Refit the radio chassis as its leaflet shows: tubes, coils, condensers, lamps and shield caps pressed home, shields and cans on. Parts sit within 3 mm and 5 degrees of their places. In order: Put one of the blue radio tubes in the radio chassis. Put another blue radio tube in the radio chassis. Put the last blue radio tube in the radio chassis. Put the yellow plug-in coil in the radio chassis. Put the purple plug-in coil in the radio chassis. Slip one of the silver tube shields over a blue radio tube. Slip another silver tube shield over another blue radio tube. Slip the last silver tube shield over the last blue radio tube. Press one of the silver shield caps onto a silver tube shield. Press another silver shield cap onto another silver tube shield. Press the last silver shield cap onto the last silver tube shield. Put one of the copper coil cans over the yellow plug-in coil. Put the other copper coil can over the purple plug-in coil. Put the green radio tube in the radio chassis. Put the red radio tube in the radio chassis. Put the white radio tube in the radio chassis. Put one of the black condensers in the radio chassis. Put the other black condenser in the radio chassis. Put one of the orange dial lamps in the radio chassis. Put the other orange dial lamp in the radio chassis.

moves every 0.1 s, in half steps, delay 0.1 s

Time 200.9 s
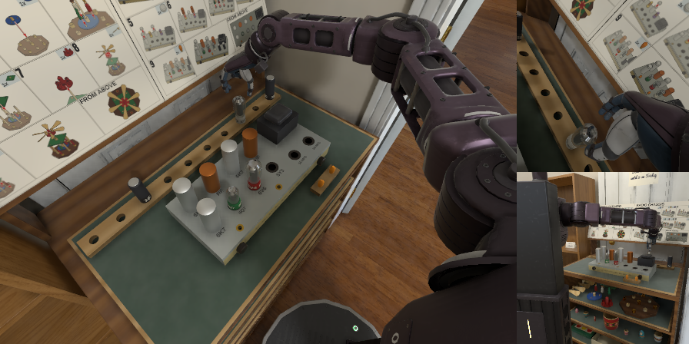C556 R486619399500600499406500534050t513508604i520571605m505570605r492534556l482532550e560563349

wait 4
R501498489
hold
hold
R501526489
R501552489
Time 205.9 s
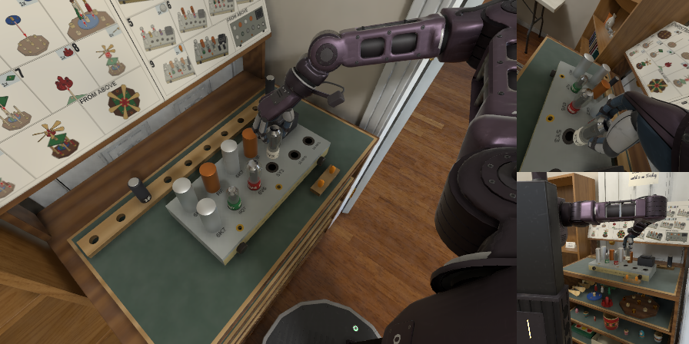C556 R509615349499600500405499468030t513517604i521559605m506560605r492535547l482534543e591552341

R499516486
hold
R498500492500500500500
hold
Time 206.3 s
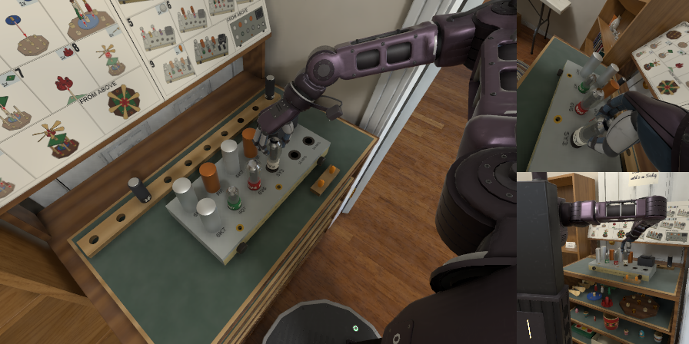C556 R509618348500600500406500466030t513517604i521559605m506560605r492535547l482535543e590552341

hold
R496502495
R495502497
R495504497
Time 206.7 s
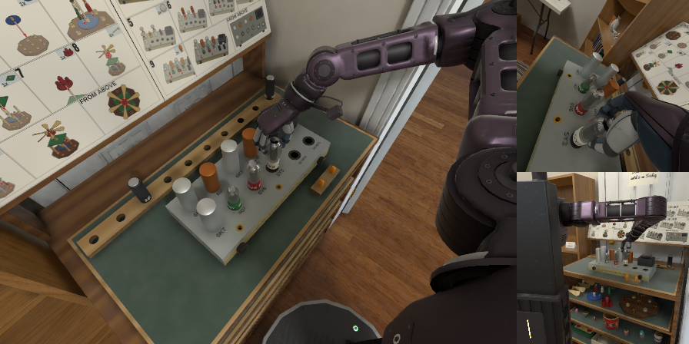C556 R509618348500600499406500466030t513517604i521559605m506560605r492535547l482535543e590553341

R497506494
R498514492
R498522492
R498526492
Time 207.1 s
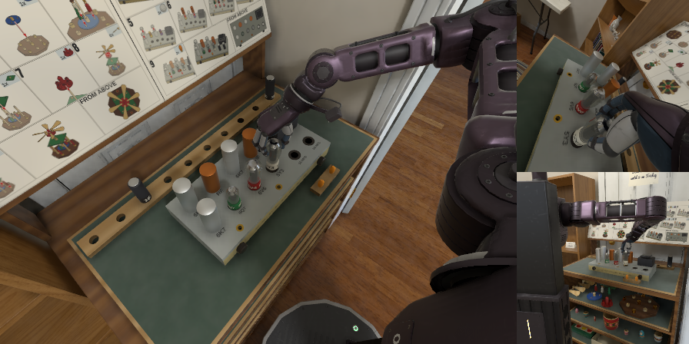C556 R509621348500600499406499466030t513517604i521559605m506560605r492535547l482535543e589553341

R496526491
R498520492
R498524492
R497524494
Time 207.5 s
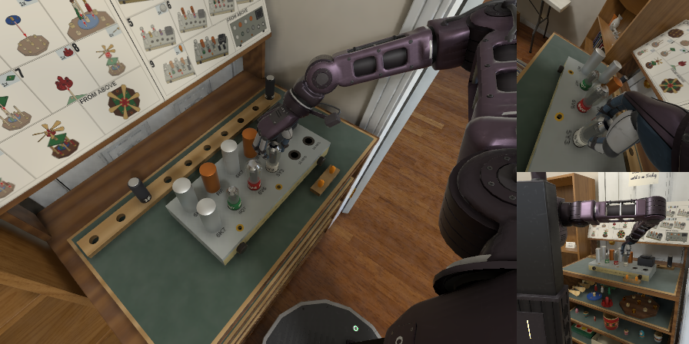C556 R509623348499600500406499467029t513517604i521559605m506560605r492535547l482535543e589553342

hold
R498522492
R498520492
R498506492
R497492494
R497490494
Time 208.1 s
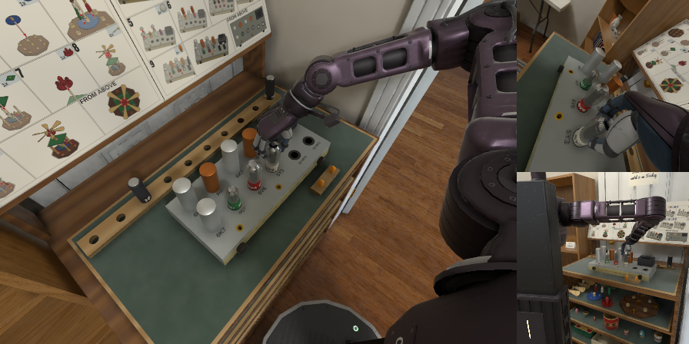C556 R509622348500600500406500467030t513517604i521559605m506560605r492535547l482535543e589553342

hold
R498492492t503536485r499501500l500501500
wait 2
Rt501520495i498490498m499490497
R498494492t500501500i500501500m500499500r501500500l500499500
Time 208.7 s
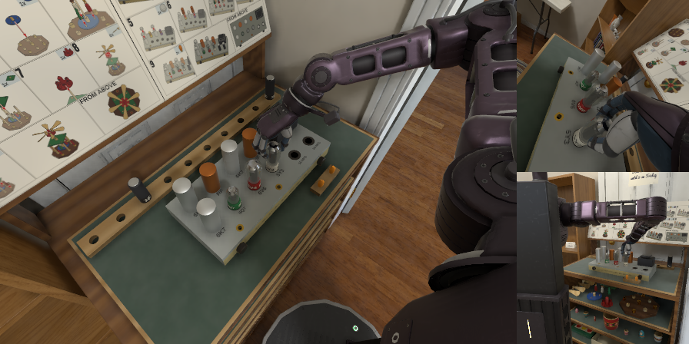C556 R509622348500600499406500466030t514517604i521559606m506560606r491536547l482535543e589553341

Rt500498500i500502500m500502500
Rt500497500i500504500m500504500
Rt500491499i500510499m500510499r500499501l500500501
Ri499508500l501498502
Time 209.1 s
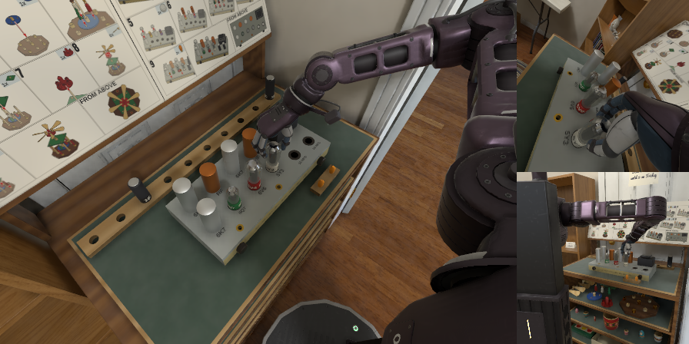C556 R509621348499600500406499466041t514512604i521565606m506566606r492536547l481535543e589553341

Rt499496500m499504500r500498505l501499504
Rt499500501i499501500m499500500
Rt499502501l500500502
R498504492i500499500r500500502l500500501
